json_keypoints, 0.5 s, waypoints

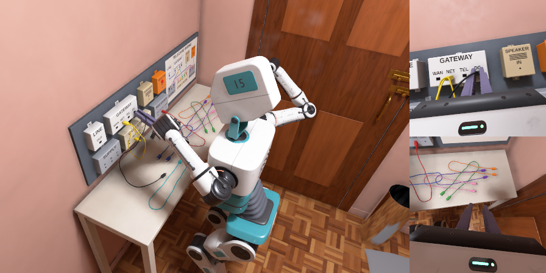R 201 -530 230, 48 -13 -87, -26 -97 0, 31. L 581 -15 269, 92 2 38, 2 -100 1, 12. Base. Camera -148 877 1117, 29 -70 -66, -90 -43 6
{"right": {"points": [143.2, -514.6, 334.3, 207.8, -505.6, 230.4, 194.5, -554.6, 230.4]}, "left": {"points": [470.0, -18.1, 222.8, 581.2, -31.2, 268.9, 580.5, 0.6, 268.6]}, "base": [0.0, 0.0, 0.000]}

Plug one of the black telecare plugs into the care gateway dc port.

{"right": {"points": [141.1, -515.2, 333.8, 206.7, -505.7, 230.6, 193.8, -554.8, 230.4]}, "left": {"points": [469.8, -17.1, 223.3, 581.3, -40.7, 268.6, 580.3, 10.1, 268.9]}, "base": [-0.2, 0.0, 0.000]}
